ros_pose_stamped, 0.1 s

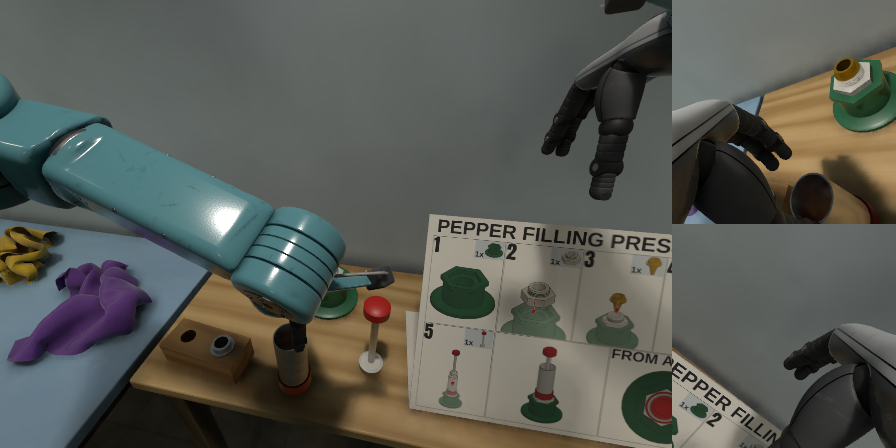R 543 -162 372, 0 0 -100, 100 0 0, 96, tips 15 -12 123, 21 106 124, 4 106 125. L 440 147 150, 1 0 -100, -76 -64 0, 62, tips 15 -8 124, 22 -85 125, 4 -85 125. Base. Camera 190 20 496, 81 19 -56, 23 -97 0
right_pose: {position: {x: 0.5432, y: -0.1624, z: 0.3722}, orientation: {x: -0.707, y: -0.707, z: 0.000, w: 0.001}}
right_gripper: {position: 0.0960}
right_thumb: {thumb_x: 0.0150, thumb_y: -0.0120, thumb_z: 0.1231}
right_index: {index_x: 0.0212, index_y: 0.1056, index_z: 0.1243}
right_middle: {middle_x: 0.0040, middle_y: 0.1063, middle_z: 0.1253}
left_pose: {position: {x: 0.4397, y: 0.1469, z: 0.1498}, orientation: {x: -0.907, y: 0.422, z: -0.004, w: 0.000}}
left_gripper: {position: 0.0619}
left_thumb: {thumb_x: 0.0155, thumb_y: -0.0082, thumb_z: 0.1244}
left_index: {index_x: 0.0216, index_y: -0.0852, index_z: 0.1253}
left_middle: {middle_x: 0.0038, middle_y: -0.0850, middle_z: 0.1248}
base: {forward: 0.0000, left: 0.0000, turn_left: 0.000}

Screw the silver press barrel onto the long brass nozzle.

right_pose: {position: {x: 0.5435, y: -0.1623, z: 0.3718}, orientation: {x: -0.707, y: -0.707, z: 0.000, w: 0.001}}
left_pose: {position: {x: 0.4398, y: 0.1469, z: 0.1419}, orientation: {x: -0.907, y: 0.422, z: -0.003, w: 0.000}}
left_gripper: {position: 0.0620}
left_thumb: {thumb_x: 0.0155, thumb_y: -0.0086, thumb_z: 0.1244}
left_index: {index_x: 0.0215, index_y: -0.0844, index_z: 0.1249}
left_middle: {middle_x: 0.0038, middle_y: -0.0852, middle_z: 0.1248}
